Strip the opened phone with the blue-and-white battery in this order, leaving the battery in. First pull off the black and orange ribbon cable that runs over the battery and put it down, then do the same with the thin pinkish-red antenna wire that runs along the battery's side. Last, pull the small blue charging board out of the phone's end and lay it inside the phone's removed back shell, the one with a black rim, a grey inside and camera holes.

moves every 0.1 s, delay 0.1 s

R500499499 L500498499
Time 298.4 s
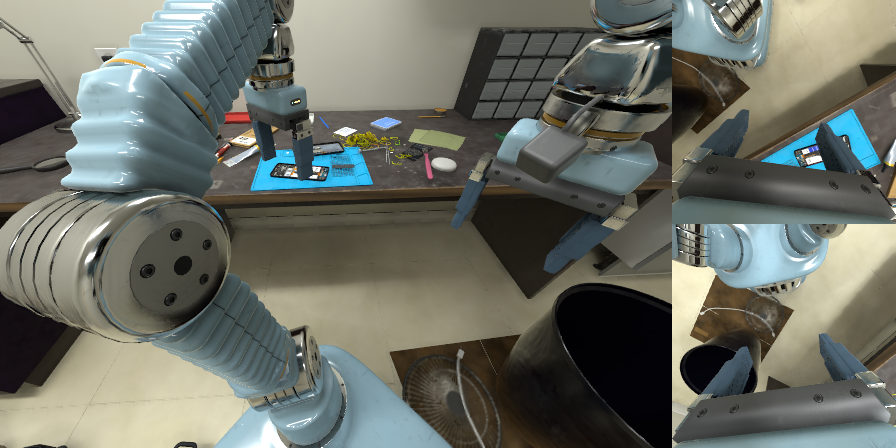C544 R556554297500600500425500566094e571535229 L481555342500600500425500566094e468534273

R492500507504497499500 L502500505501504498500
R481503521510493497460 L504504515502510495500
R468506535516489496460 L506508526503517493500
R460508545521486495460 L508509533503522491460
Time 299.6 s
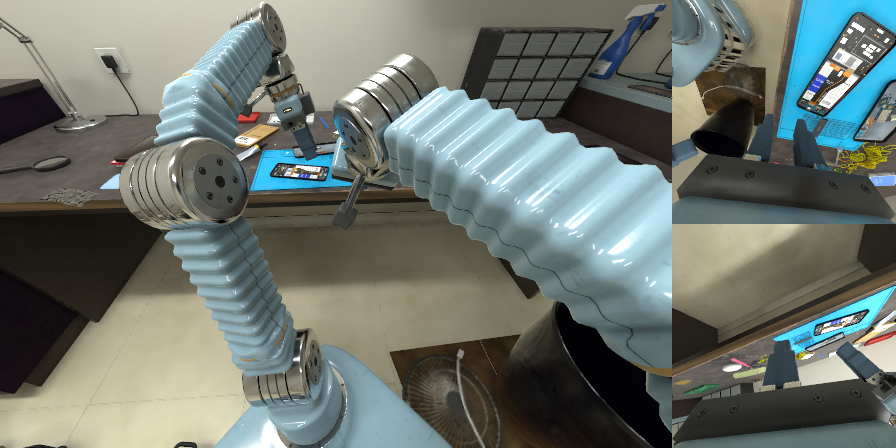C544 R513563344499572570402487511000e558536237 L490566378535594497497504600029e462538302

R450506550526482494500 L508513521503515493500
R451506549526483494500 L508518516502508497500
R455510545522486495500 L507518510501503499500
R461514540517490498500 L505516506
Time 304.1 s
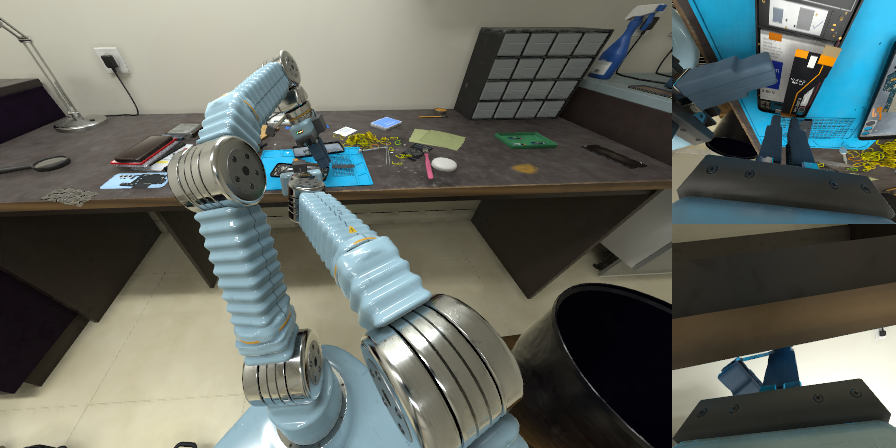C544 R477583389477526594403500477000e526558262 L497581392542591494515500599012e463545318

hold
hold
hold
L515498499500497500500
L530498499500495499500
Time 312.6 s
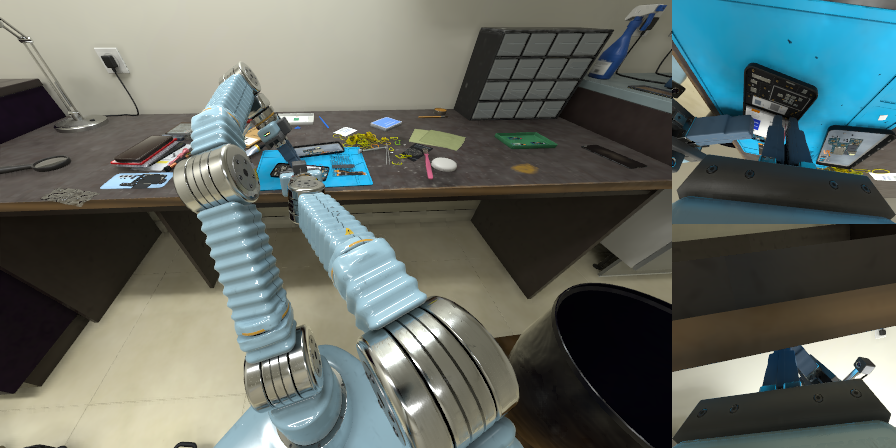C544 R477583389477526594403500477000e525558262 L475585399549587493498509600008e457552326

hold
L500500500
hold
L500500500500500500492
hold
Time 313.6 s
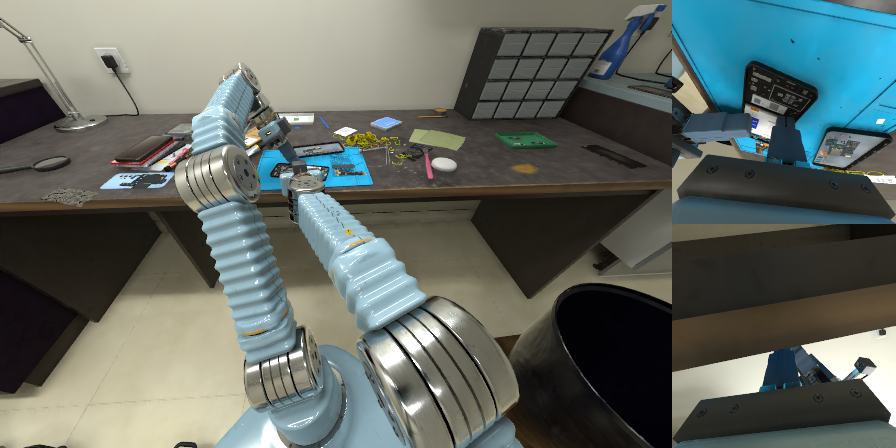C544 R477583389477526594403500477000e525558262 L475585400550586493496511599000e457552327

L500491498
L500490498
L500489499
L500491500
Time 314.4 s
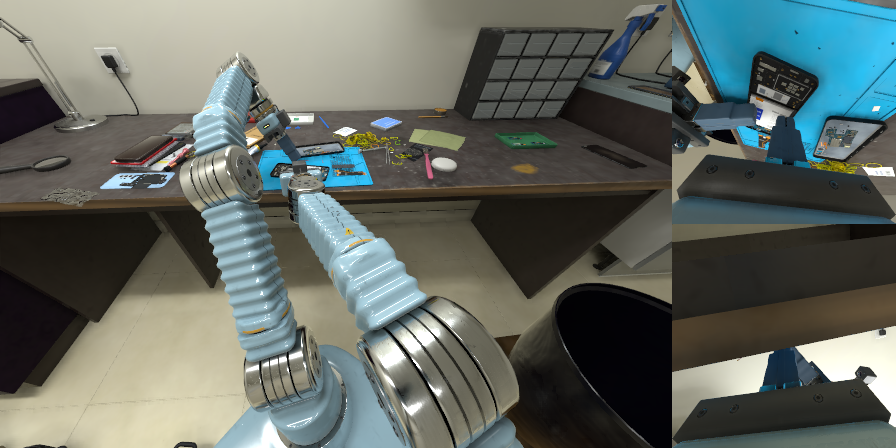C544 R477583389477526594403500477000e525558262 L475581400550587493496511599000e458553328

L523498519500492502500
L529500525500490502500
L526503522500490502500
L517509514500494501500
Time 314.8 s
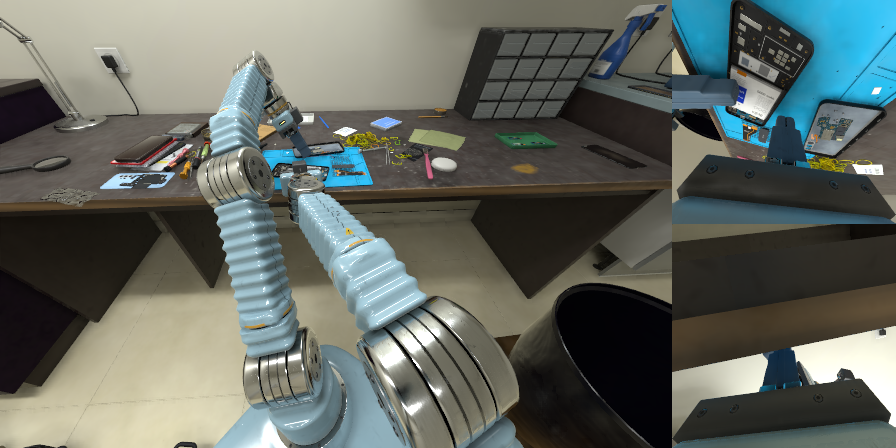C544 R477583389477526594403500477000e525558262 L484581407548588498485511598000e461556333

L508512506
L501510501
L500505500
L500501499
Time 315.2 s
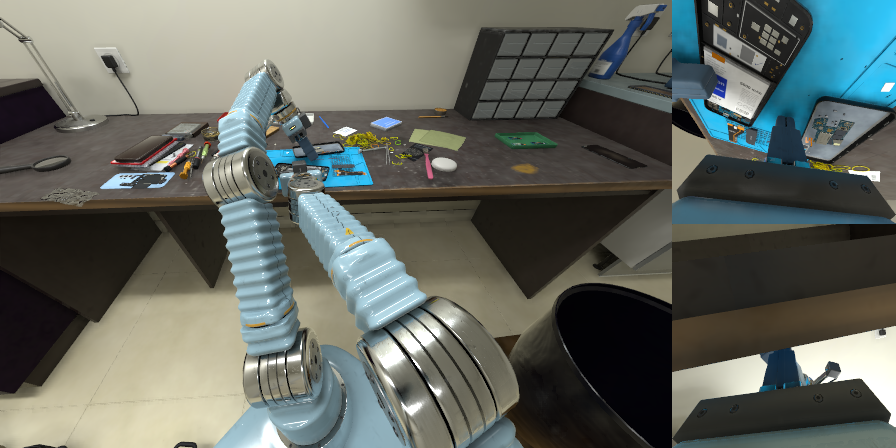C544 R477583389477526594403500477000e525558262 L487586410547588499482511598000e463557334

hold
hold
hold
L500498499500499500514
hold
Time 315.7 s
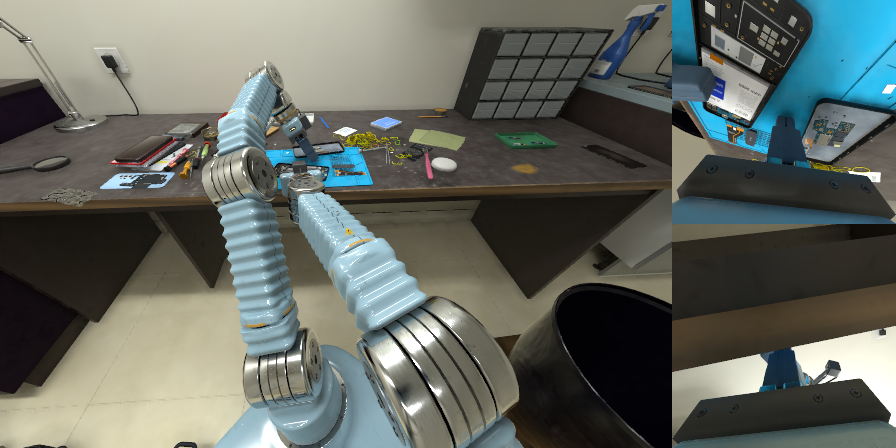C544 R477583389477526594403500477000e525558262 L487586410547588499482511598000e463556334

hold
hold
L501494498
L501485497
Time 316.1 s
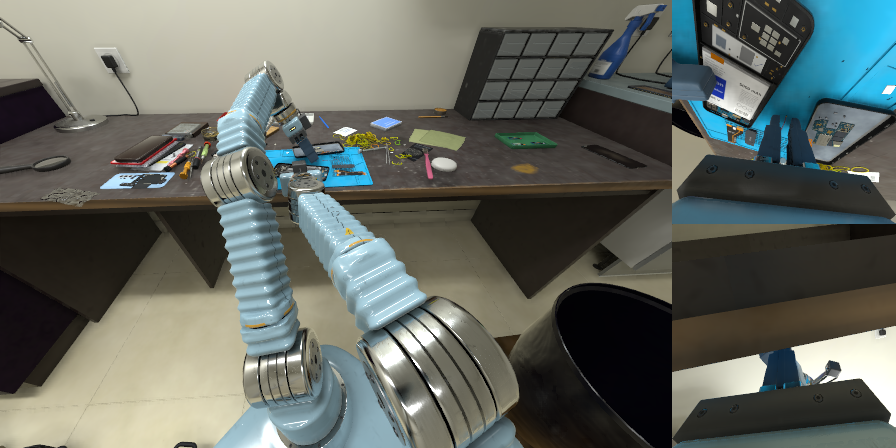C544 R477583389477526594403500477000e525558262 L487586410547588499481511598014e463556334

L504481493501503499500
L509485486503507496500
L513491479504511493519
L516495474505513492500
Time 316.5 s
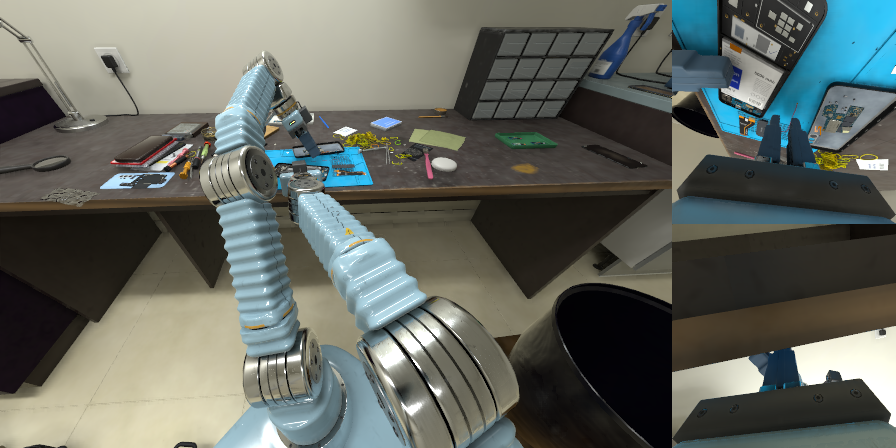C544 R477583389477526594403500477000e525558262 L490580406550586499487509599015e463555332

L517498473505514492500
L516498473504513492500
L513499476503511493500
L511500481503509494500
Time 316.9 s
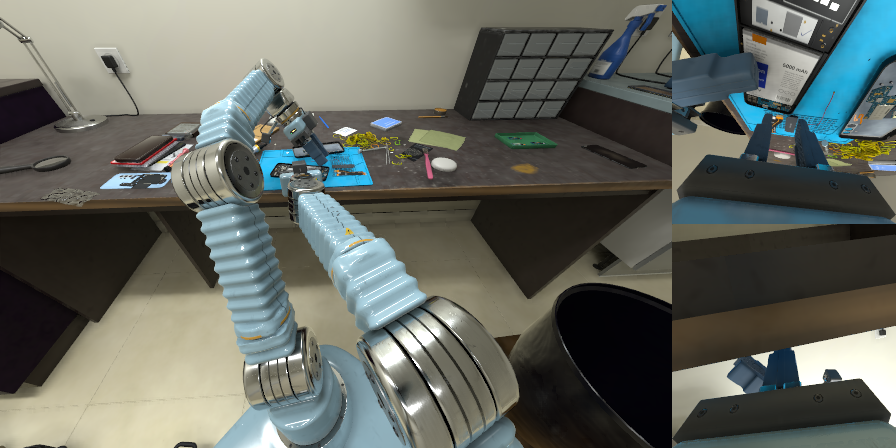C544 R477583389477526594403500477000e525558262 L496580397558581494505504600033e461548322

L508503487502507496500
L504508493
R501509499 L502509496
R501510499 L500507498
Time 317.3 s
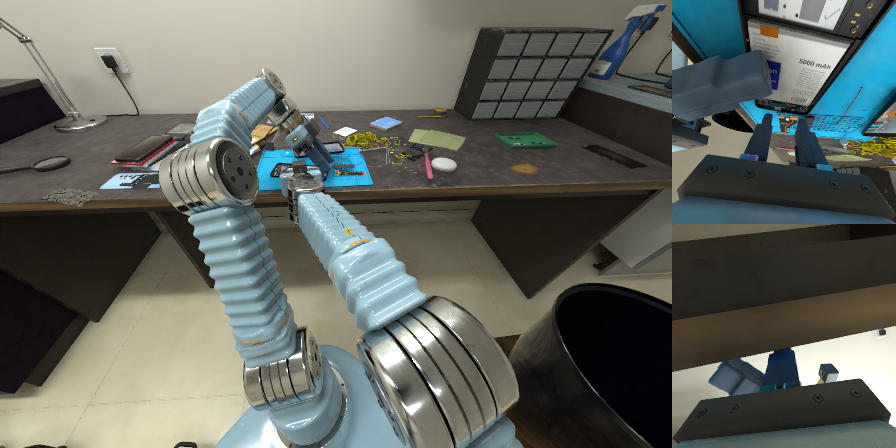C544 R477583389477526594403500477000e525558262 L499583392562578491514500599033e460545318

L500505499
R500512499 L500504500
L500502499
hold
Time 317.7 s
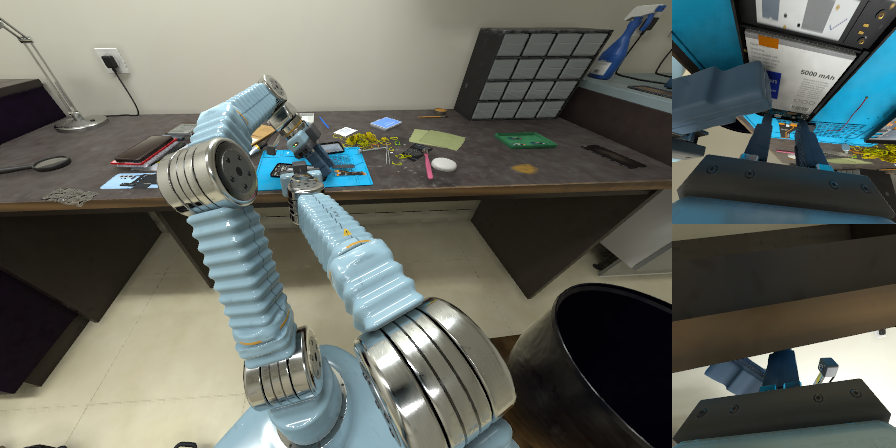C544 R477583389477525594403500477000e524558262 L499585392562578491514500599033e460545317

L500501500500500500500
hold
hold
L500501500500500500489
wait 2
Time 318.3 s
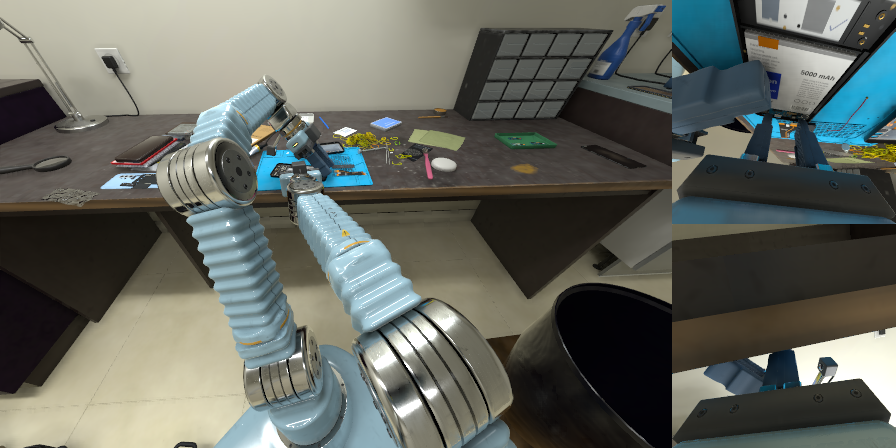C544 R477583389477525594403500477000e524558262 L499585391563577491514500599028e460545317

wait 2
L500501500
L500500500
L500499500
L500497500
L500496500
L500494500
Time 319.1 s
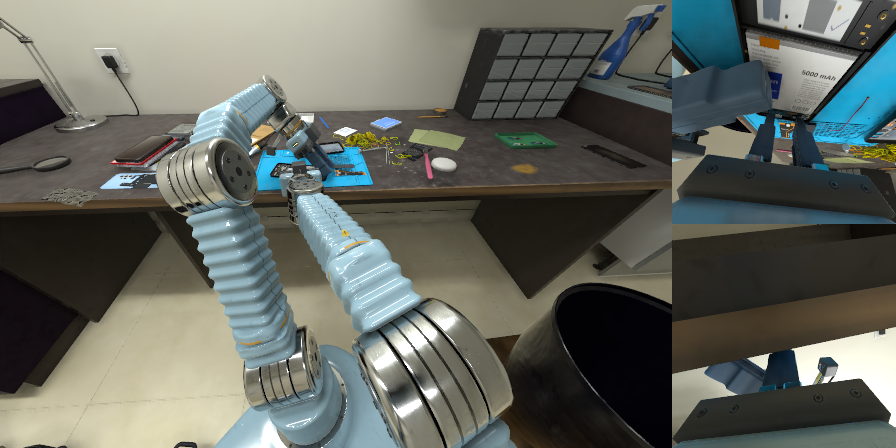C544 R477583389477525594403500477000e524558262 L499585391563577491514500599027e460545317

L500494500
L500492500
L500491499
L500490499
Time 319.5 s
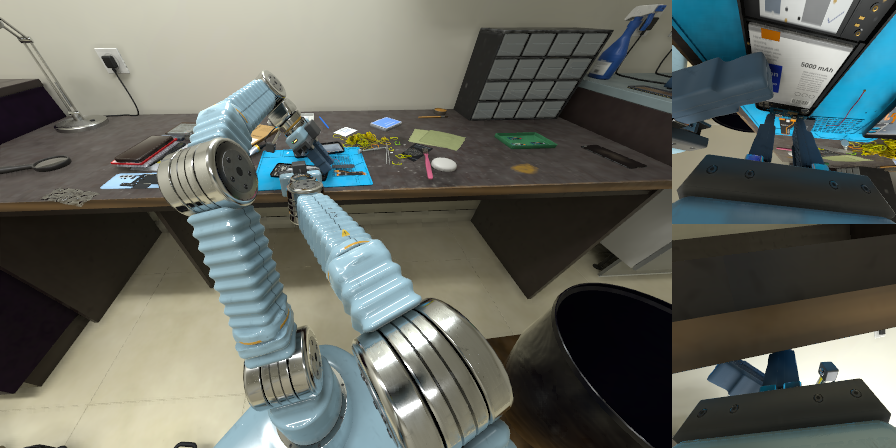C544 R477583389477525594403500477000e524558262 L499582392563577491514500599027e460545317

L500490499
L501492499
hold
L500497500
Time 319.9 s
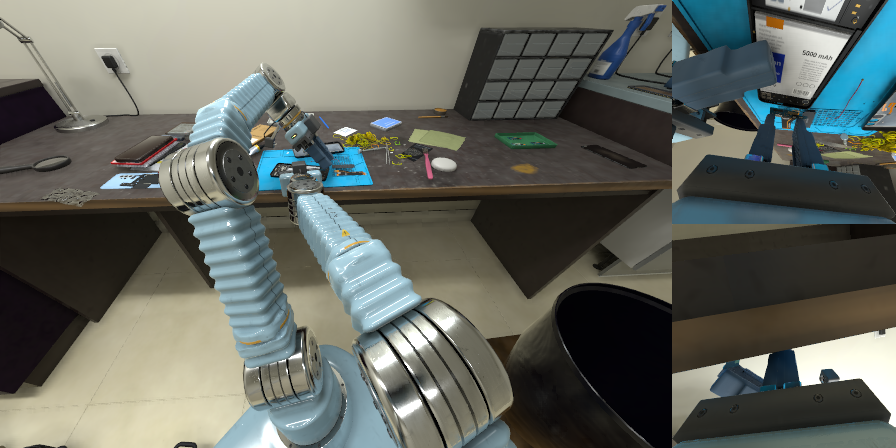C544 R477583389477525594403500477000e524558262 L499579391563577491514500599027e461545318

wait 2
L500499499
L500499500500499500500
R501507499 L501499507500491500500
R501502499 L502499516500482500500
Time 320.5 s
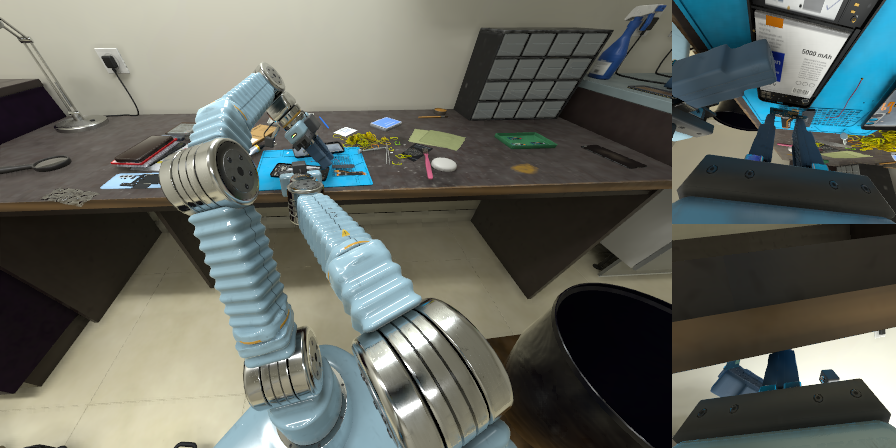C544 R477583389477525594403500477000e524558262 L499579392563577491514500599027e461545318

R502497498 L503498523500474500500
R502492496 L503497526501469500500
R505487487 L502497527501467501500
R510485477499500500500 L502497528501467501500
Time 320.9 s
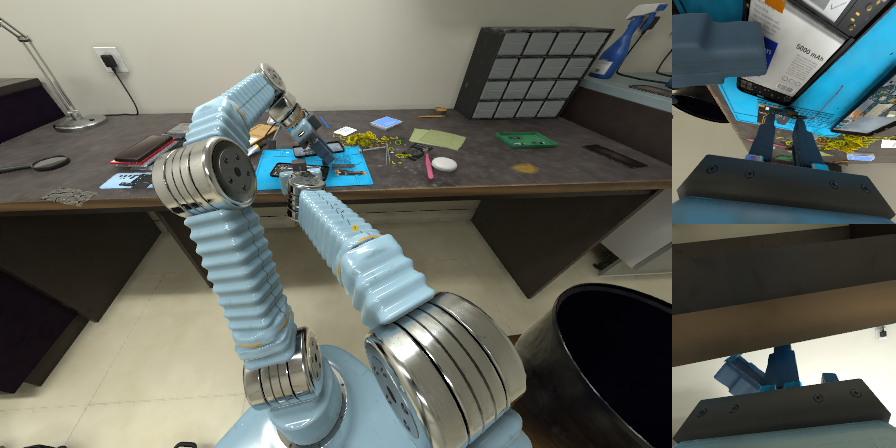C544 R477582388478527594403500477000e528557263 L500579399563577508487501599027e461543314

R520486468496502500500 L501498528501467500500
R530489464493505499540 L501498528501466500500
R537490463491506499540 L500497527501467500500
R537491465491506499540 L500497525501468500500
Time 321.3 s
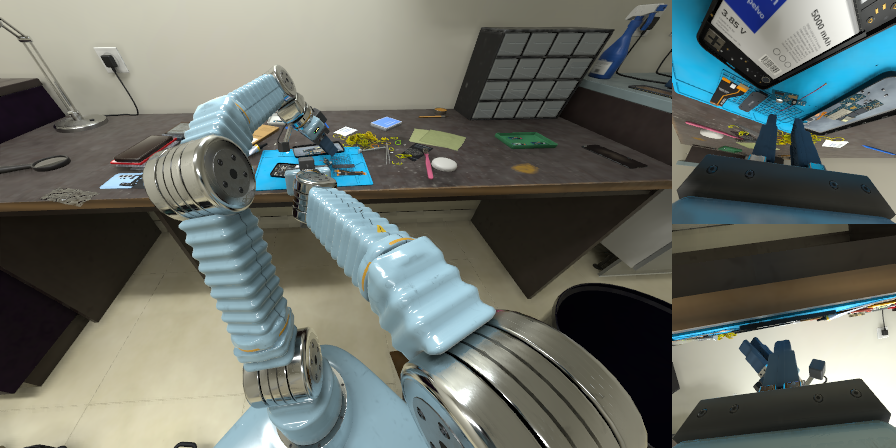C544 R485577377481532593402499480002e534547253 L501579412550578538439500579022e462541310

R524494478494504499540 L500498516501480500500
R508498491497502499540 L500498506501492500500
R500500499499500500540
R500499499500500500535
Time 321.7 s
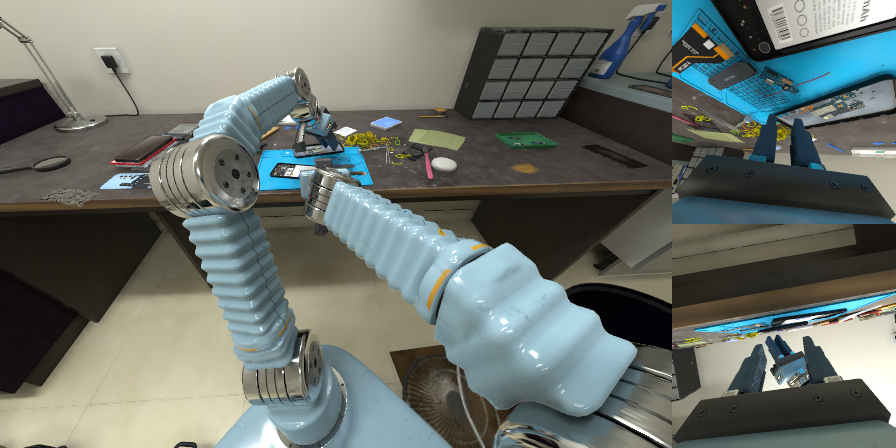C544 R494575369486539591401499485060e543542246 L500579419536578551418500558022e463541311

hold
L500498498
hold
R501498498 L500498499500500500510
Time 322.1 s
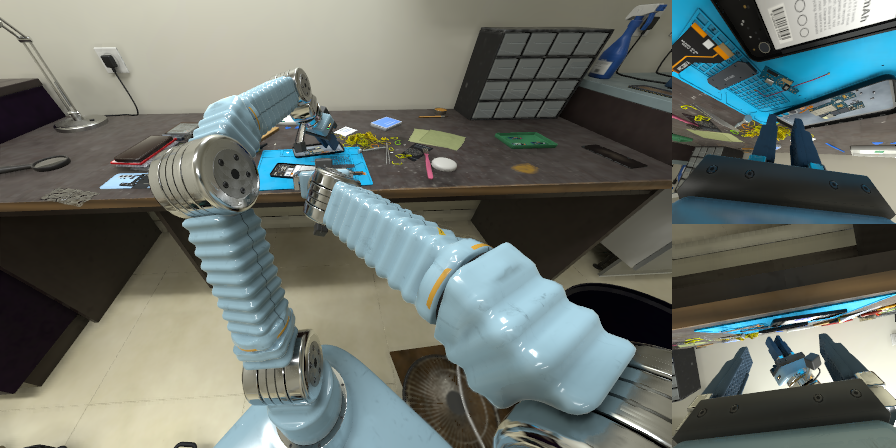C544 R495575368486540591401499485094e543542246 L500579419536578552418500558022e463541311

R509496490498501500500 L500499496500504500500
R520494479495503499500 L500499492499509501500
R530492469493505499500 L500500488499514501500
R535492463491506499500 L501501486499516501500
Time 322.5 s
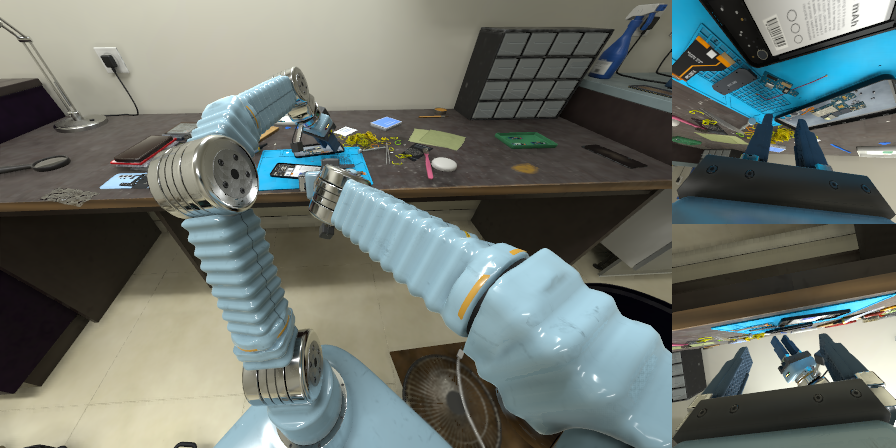C544 R500573363489544589401499488094e546540243 L500579417540578548423500564032e463541310

R535492464490506499500 L500501486498517502500
R532492466491506499500 L500500486498517502500
R526494473493505499500 L499502489498515502500
R520495479495504500500 L500502491499512501500
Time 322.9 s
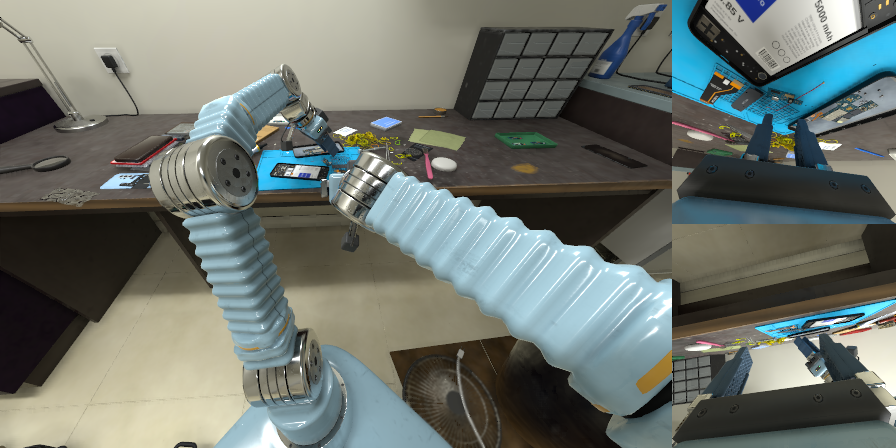C544 R513571350496554584400500496094e556535233 L500580412548580536441500580032e462542312

R512496487496502500500 L500506494499507500500
L500508495500503500500
L499509497
L500506498
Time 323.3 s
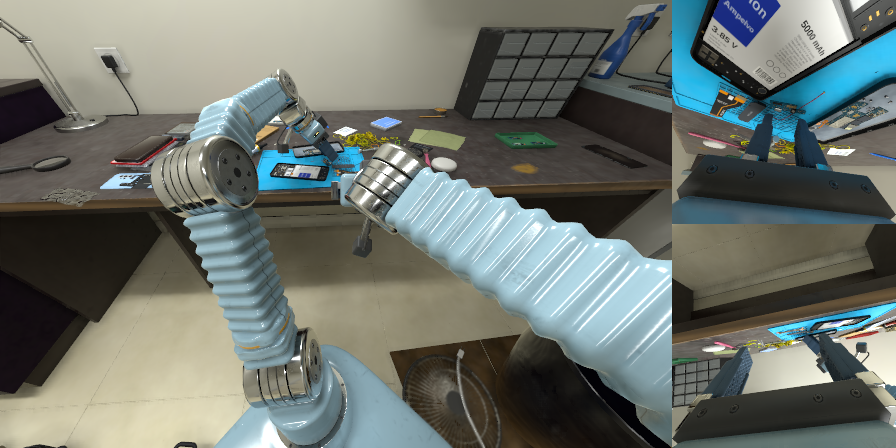C544 R518570346498557582400500498094e560534229 L500584410550581530448500586032e462543313

L500503499
L500502499
hold
hold
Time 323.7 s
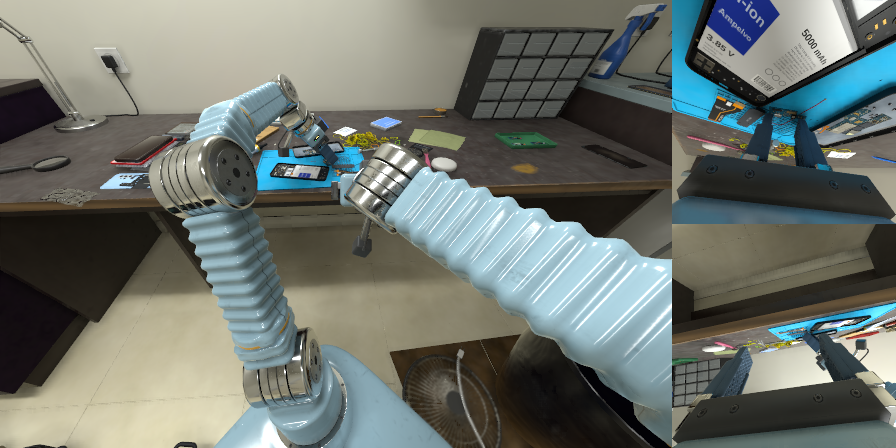C544 R518570346499558582400500498094e560534229 L500585410550581531448500586032e462542312

hold
hold
hold
hold
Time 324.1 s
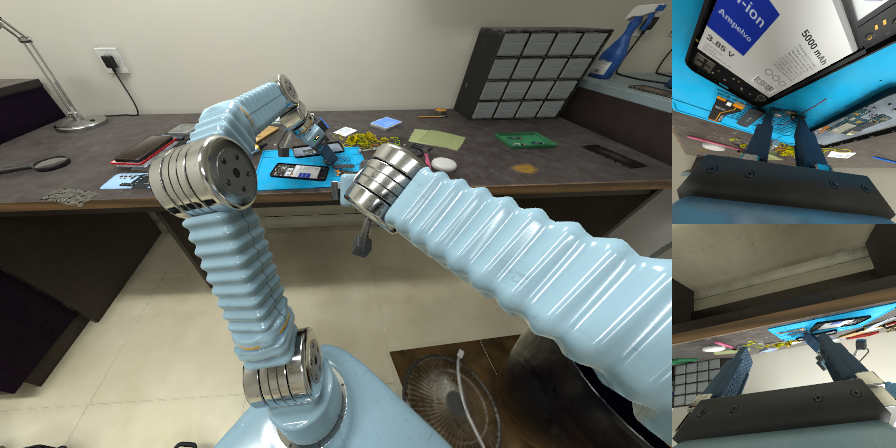C544 R518570346499558582400500498094e560534229 L500585410550581531448500586032e462542313

hold
hold
hold
hold
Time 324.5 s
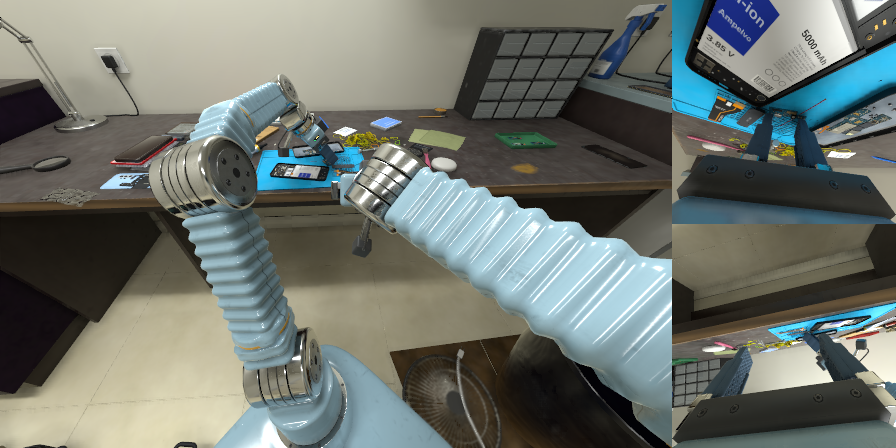C544 R518570346499558582400500498094e560534229 L500585410550581531448500586032e462542313

hold
hold
L500500499500500500490
hold
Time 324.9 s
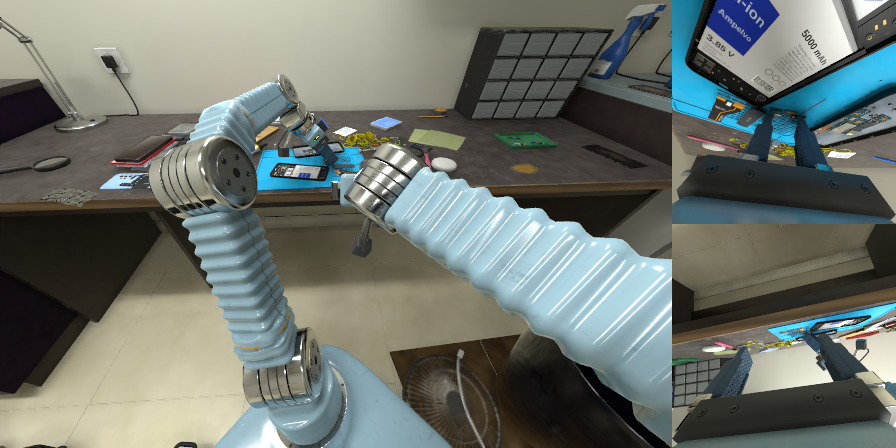C544 R518570346499558582400500498094e560534229 L500585410550581531448500586031e462542313

hold
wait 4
L500498499
L500496499
L500492499
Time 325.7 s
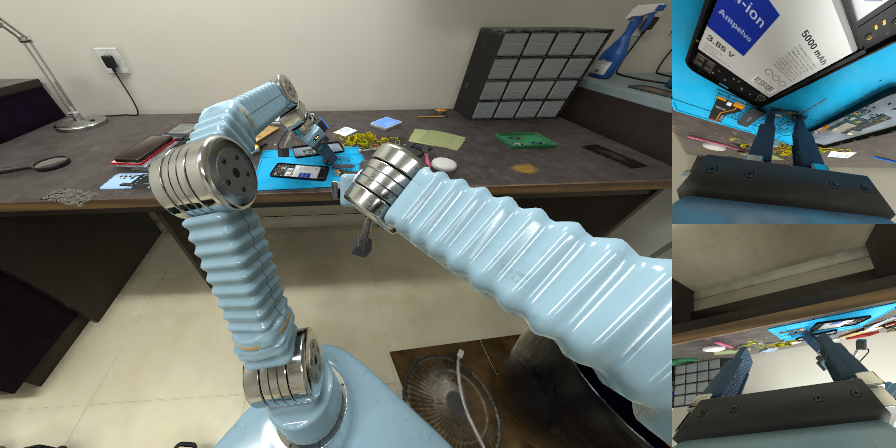C544 R518570346499558582400500498094e560534229 L500585410551581531448500586027e462542312

L500487499
L500485499
L500485499
L501489499
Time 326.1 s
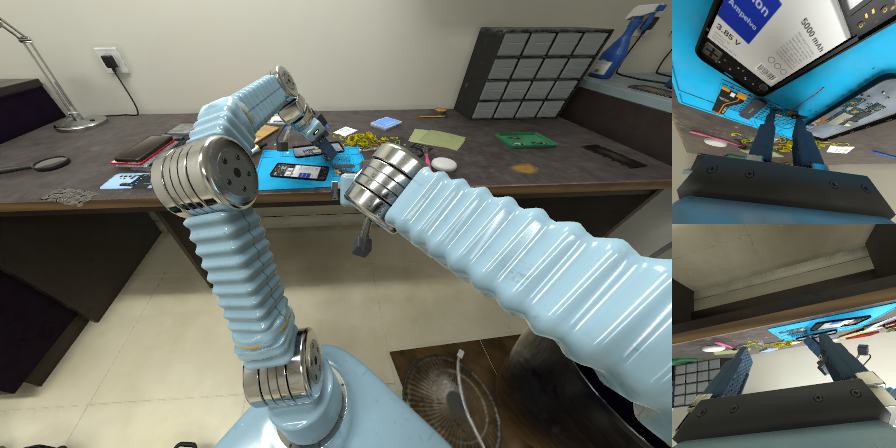C544 R518570346499558582400500498094e560534229 L500581410550581531448500586027e462543313

hold
hold
hold
L500498504500494500500
L500498509500488500500
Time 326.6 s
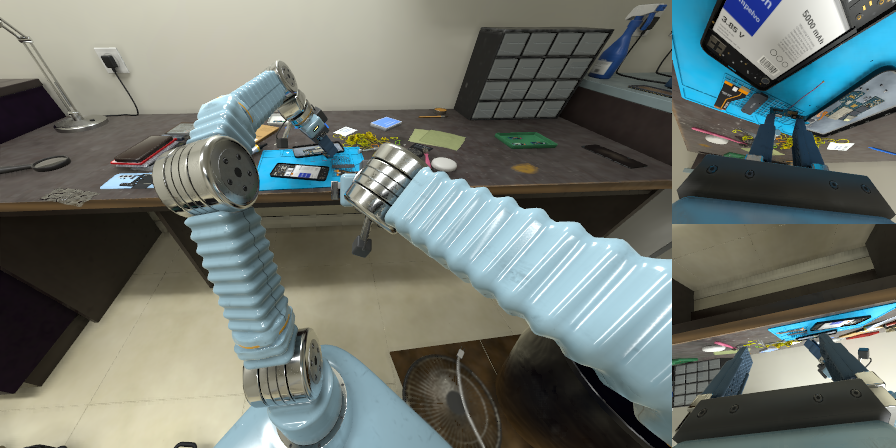C544 R518570346499558582400500498094e560534229 L500579410550581531448500586027e462543313

L500498513500484500500
L500498515500481500500
L500498516500480500500
L499498516501480501500
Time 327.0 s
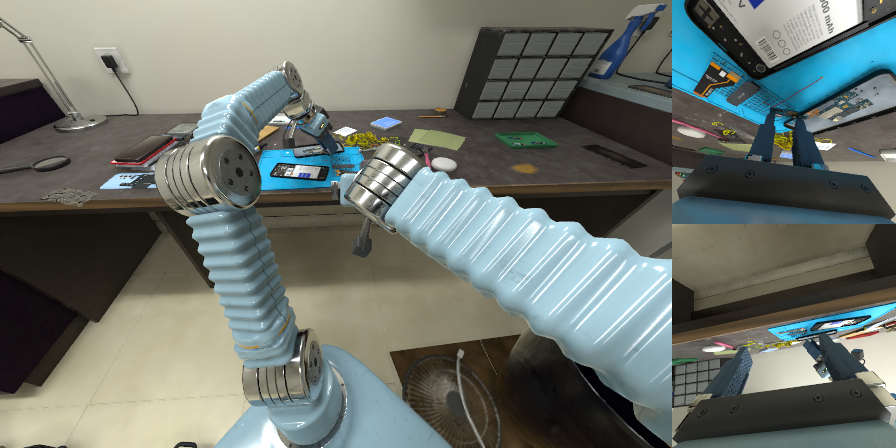C544 R518570346499558582400500498094e560534229 L500579415543581540432501573027e463543313

L499497516501480501500
L500498515501480500500
L500498515500480500500
L499498515500479500500
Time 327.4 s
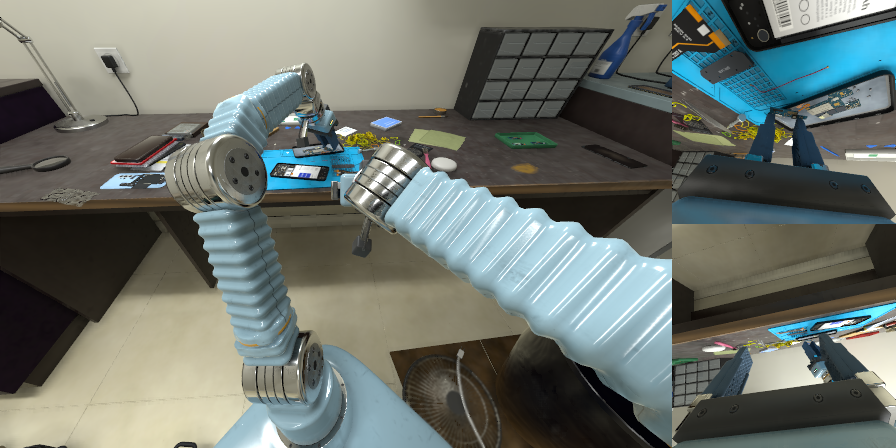C544 R518570346499558582400500498094e560534229 L500579422530581550414500551027e465543315

L499497515500479500500
L499498515501480500500
L499498514501480500500
L499498514501480500500
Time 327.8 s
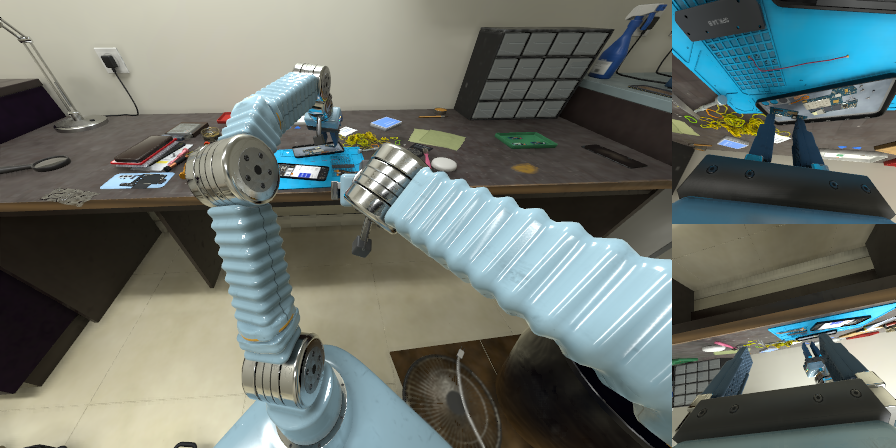C544 R518570346499558582400500498094e560534229 L500579428516581556404500527027e468545320

L499498513500480500500
L499499512500481500500
L499501510501484500500
L499503508501488500500
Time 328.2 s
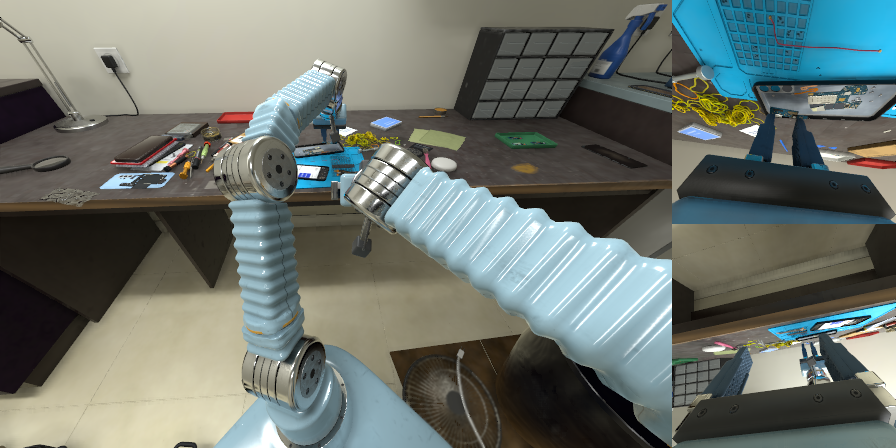C544 R518570346499558582400500498094e560534229 L499579435498581558400500496027e474548326

L499508505500493500500
L500512504
L500510502
L500505500
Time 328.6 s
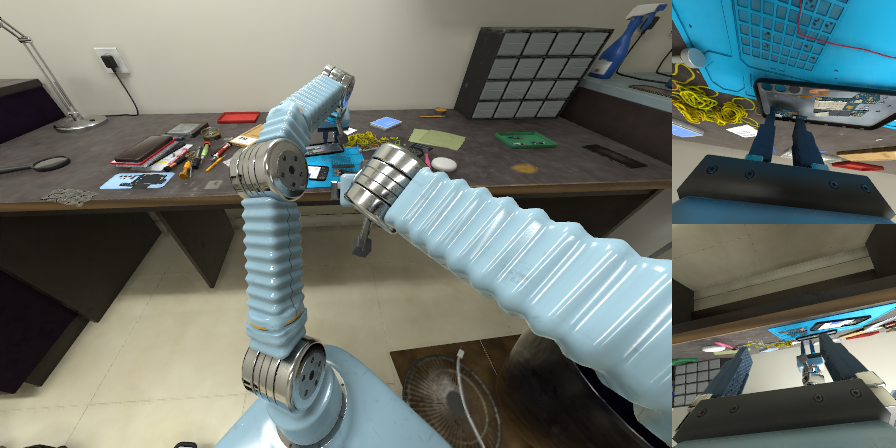C544 R518570346499558582400500498094e560534229 L499583438491581558401500485027e477550330

hold
hold
hold
L500498498500500500510
L500498498500500500508
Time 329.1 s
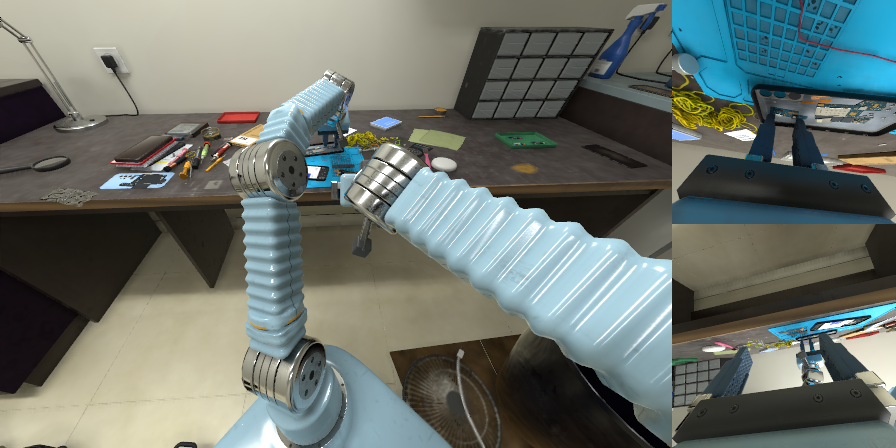C544 R518570346499558582400500498094e560534229 L499585438491581558401500485027e477550330

L500498499
hold
L500492497
L500482494
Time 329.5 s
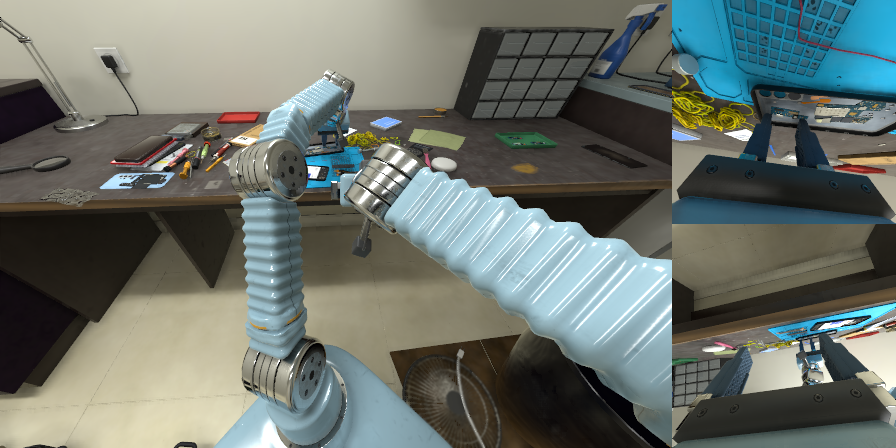C544 R518570346499558582400500498094e560534229 L499585438491581558401500485035e477550330

L498470488
L493462481
L489458475500500500540
L487461474500500500540
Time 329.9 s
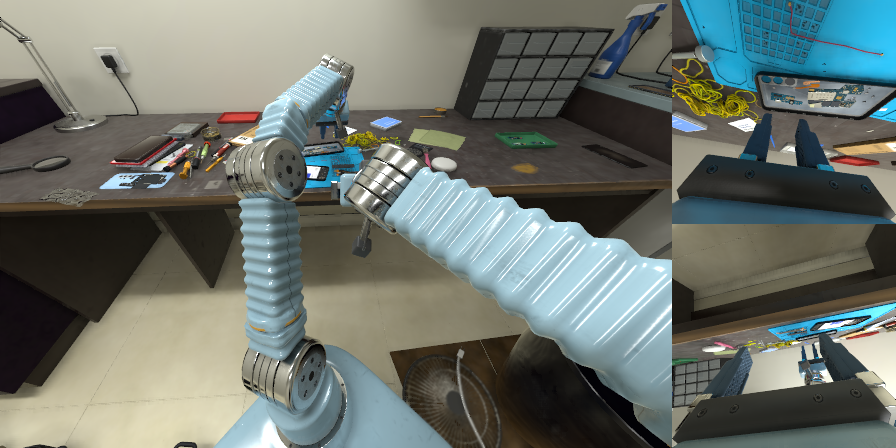C544 R517570346499558582400500498094e560534229 L497575434491581558401500485035e477548327

L488468477500500500540
L490474481500500500539
L493482487
L497490493
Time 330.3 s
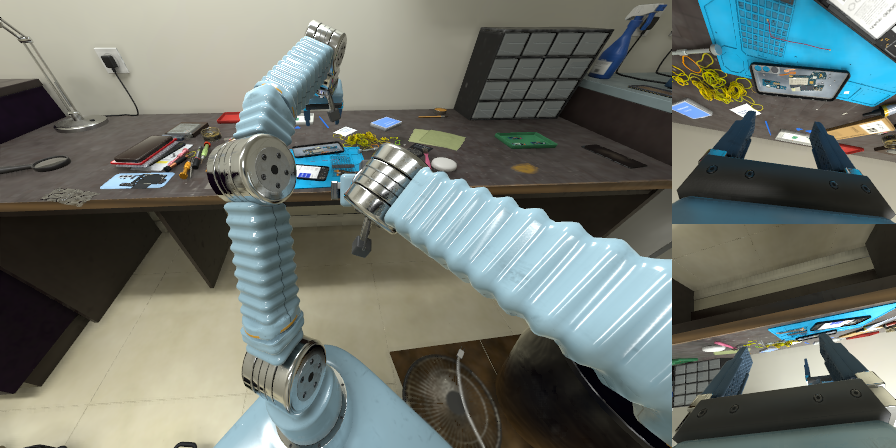C544 R518570346499558582400500498094e560534229 L493563426491581558401500485076e474544321

hold
hold
hold
hold
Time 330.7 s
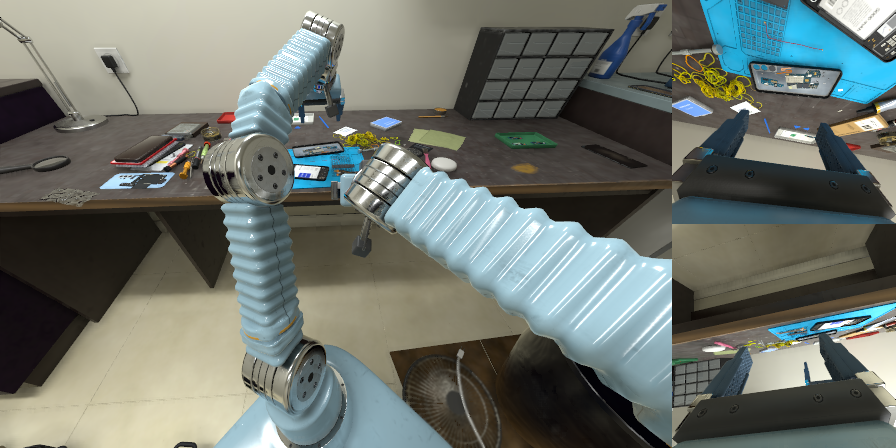C544 R518570346499558582400500498094e560534229 L492560423491581558401500485094e473544320

L500498499
hold
hold
hold
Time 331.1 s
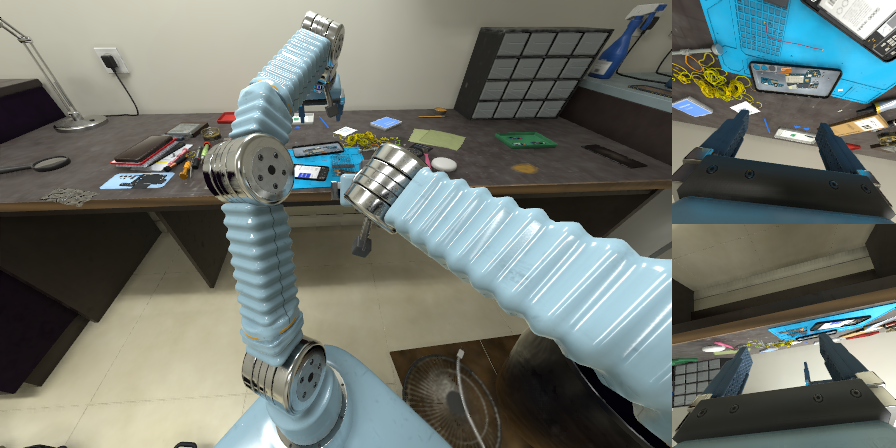C544 R518570346499558582400500498094e560534229 L492560423491581558401500485094e473544320

hold
hold
hold
hold
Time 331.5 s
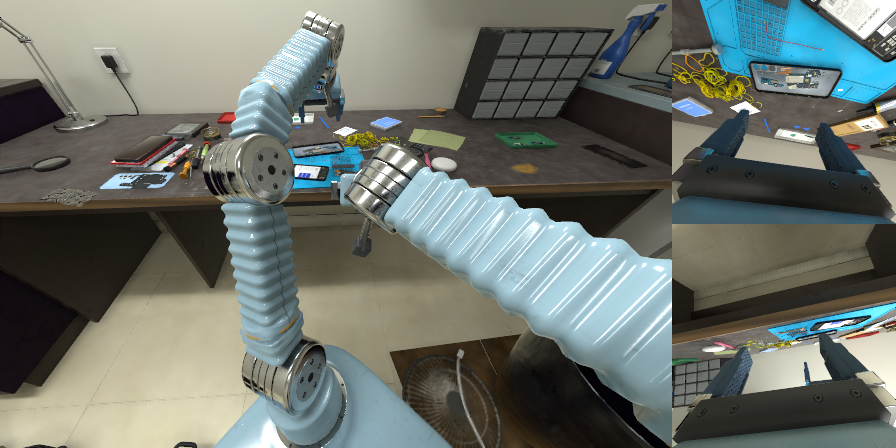C544 R518570346499558582400500498094e560534229 L492560423491581558401500485094e473544320

done
